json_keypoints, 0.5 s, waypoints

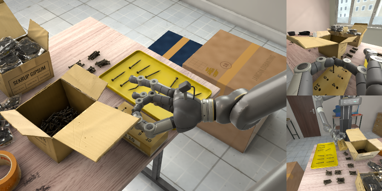R 551 -46 847, 66 73 -17, 74 -67 -1, 0, tips 0 -12 158, 30 98 175, 0 8 160, -30 94 176. Camera 107 292 1487, 54 -44 -72, -61 -79 4
{"arm": {"points": [471.8, -134.0, 868.2, 543.1, -39.1, 847.6, 558.0, -52.5, 847.3], "thumb": [0.0, -11.7, 157.7], "index": [30.3, 97.8, 175.4], "middle": [0.0, 8.3, 160.1], "ring": [-30.3, 94.1, 176.4]}}

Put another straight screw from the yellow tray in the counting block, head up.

{"arm": {"points": [471.4, -135.1, 846.4, 541.5, -41.1, 819.0, 556.7, -54.7, 818.8], "thumb": [0.0, -7.9, 155.6], "index": [30.3, 97.4, 175.6], "middle": [0.0, 3.3, 157.5], "ring": [-30.3, 94.0, 176.4]}}
